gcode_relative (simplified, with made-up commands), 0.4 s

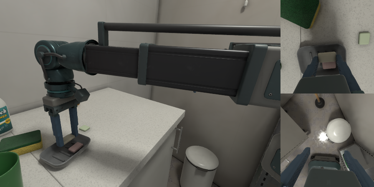R 771 15 914, 0 0 -100, 0 -100 0, 80. L 355 736 914, 0 0 -100, 83 -56 0, 41. Camera -25 605 1187, 92 -20 -33, -19 -98 6

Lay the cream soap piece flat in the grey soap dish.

T1 G91 G1 X0.0 Y-0.2 Z-5.5
T2 G91 G1 X1.0 Y0.1 Z-6.6 A0.0 B0.0 C0.0 S36.2
